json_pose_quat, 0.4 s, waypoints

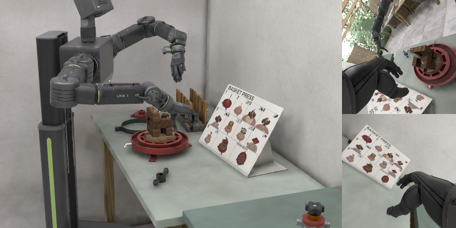R 491 -330 229, 20 19 -96, 89 38 26, 59, tips 12 4 105, 20 75 105, 6 75 106, -9 34 55, -18 33 50. L 429 115 295, 27 -9 -96, 17 98 -5, 34, tips 13 -16 105, 20 -62 105, 6 -63 106, -8 -34 55, -18 -33 50. Base. Camera 625 -2110 847, -10 95 -31, 99 11 1
{"right": {"position": [0.491, -0.330, 0.229], "rotation": [0.033, 0.539, 0.831, 0.134], "gripper": 0.059, "thumb": [0.012, 0.004, 0.105], "index": [0.020, 0.075, 0.105], "middle": [0.006, 0.075, 0.106], "ring": [-0.009, 0.034, 0.055], "little": [-0.018, 0.033, 0.050]}, "left": {"position": [0.429, 0.115, 0.295], "rotation": [0.142, 0.081, 0.986, -0.035], "gripper": 0.034, "thumb": [0.013, -0.016, 0.105], "index": [0.020, -0.062, 0.105], "middle": [0.006, -0.063, 0.106], "ring": [-0.008, -0.034, 0.055], "little": [-0.018, -0.033, 0.050]}, "base": [0.000, 0.000, 0.000]}

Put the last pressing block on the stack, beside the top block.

{"right": {"little": [-0.018, 0.033, 0.049]}, "left": {"position": [0.487, 0.170, 0.274], "rotation": [0.117, -0.165, 0.979, -0.010]}}
